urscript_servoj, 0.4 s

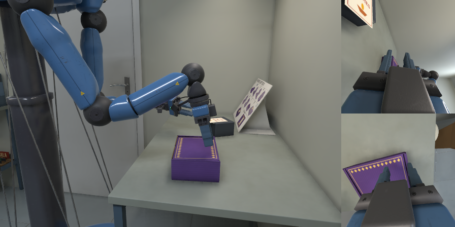R joints -11 20 97 -6 -103 14, 589 -136 139, 26 -5 -97, -9 -100 2, 50. L joints 30 -9 100 83 -60 -16, 529 255 149, 87 -49 -10, -9 -35 93, 35. Torso joints 726. Base. Camera 528 -884 412, -9 97 -24, 100 9 0
servoj([-0.1957, 0.3554, 1.6864, -0.0977, -1.7942, 0.2517]) # right
rq_move(119) # right
servoj([0.5267, -0.1630, 1.7427, 1.4477, -1.0433, -0.2816]) # left
rq_move(160) # left
set_torso([0.726])
set_base([0.000, 0.000, 0.0000])

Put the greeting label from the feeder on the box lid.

servoj([0.6674, -0.0100, 1.5491, 1.5832, -1.0853, -0.0495]) # left
set_base([0.000, 0.000, -0.0001])
